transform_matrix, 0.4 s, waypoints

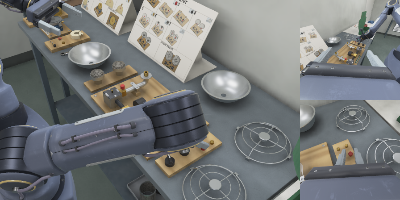R 547 -251 38, 71 -26 -66, -34 -94 1, 26. L 367 237 296, 48 -84 -26, -87 -48 -7, 110. Base. Camera 39 -691 765, 44 62 -65, 81 -58 -1
right matrix: 0.618 -0.339 0.709 0.547 -0.219 -0.941 -0.260 -0.251 0.755 0.005 -0.656 0.038; gripper: 0.026
left matrix: 0.070 -0.873 0.483 0.367 -0.257 -0.483 -0.837 0.237 0.964 -0.066 -0.258 0.296; gripper: 0.110
base: 0.000 0.000 0.000

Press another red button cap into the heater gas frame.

right matrix: 0.618 -0.339 0.709 0.548 -0.219 -0.941 -0.259 -0.251 0.755 0.005 -0.656 0.030
left matrix: 0.069 -0.873 0.483 0.367 -0.258 -0.483 -0.837 0.237 0.964 -0.067 -0.258 0.296
